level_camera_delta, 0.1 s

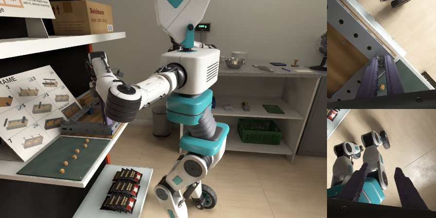R 124 328 1303, 15 96 -25, 86 0 50, 56. L -246 372 723, 0 100 1, 71 0 -71, 14. Base. Camera 435, -1 40 92, 100 1 0

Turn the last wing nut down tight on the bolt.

R500500500 L499500500499554501486
